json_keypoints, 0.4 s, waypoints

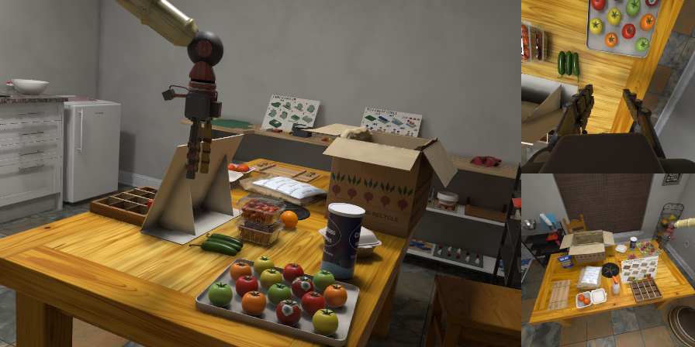R 560 -600 1049, 0 0 -100, -85 -53 0, 62. Base. Camera -205 -1406 1302, 76 61 -22, 64 -76 11
{"arm": {"points": [560.2, -600.1, 1169.3, 594.5, -578.1, 1049.2, 524.8, -621.4, 1049.4]}, "base": [0.0, 0.0, 0.000]}

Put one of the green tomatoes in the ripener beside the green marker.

{"arm": {"points": [559.7, -600.3, 1169.1, 594.0, -578.3, 1049.1, 524.3, -621.6, 1049.2]}, "base": [-13.8, -24.3, 0.030]}
